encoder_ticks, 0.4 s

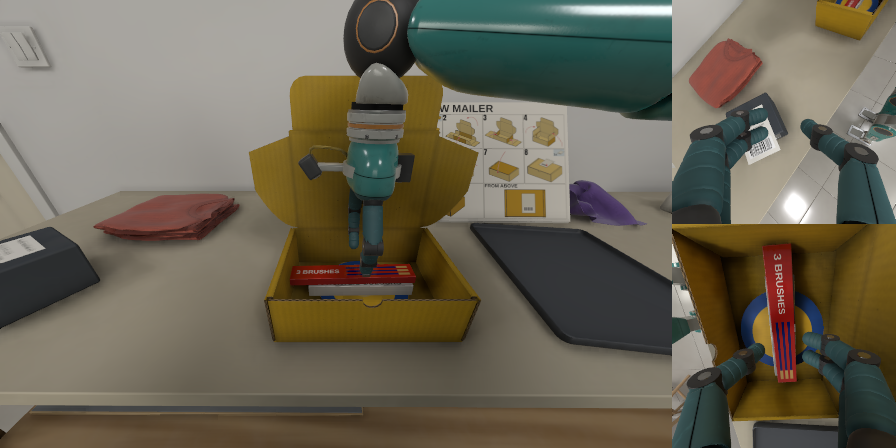R joints 75 32 -60 92 72 -96 70, 458 -39 879, 0 2 -100, 100 1 0, 41, tips 0 -30 146, 12 28 146, -12 29 147. L joints -19 71 40 117 101 -71 40, 361 435 999, 50 -41 -77, -80 -55 -23, 36, tips 0 27 146, 12 -26 146, -12 -25 146. Torso joints 477. Base. Head 0 28. Camera 199 0 1059, 88 0 -47, 0 -100 0
2904,2412,1371,3095,2868,955,2845,41,0,-30,146,12,28,146,-12,29,147,1835,2861,2498,3377,3197,1239,2499,36,0,27,146,12,-26,146,-12,-25,146,477,0,0,2048,2047,2366

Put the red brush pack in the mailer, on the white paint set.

2951,2466,1404,3157,2942,905,2873,54,0,-37,146,12,36,146,-12,36,147,1834,2861,2499,3379,3197,1239,2500,36,0,27,145,12,-26,146,-12,-26,146,477,0,0,2048,2047,2365
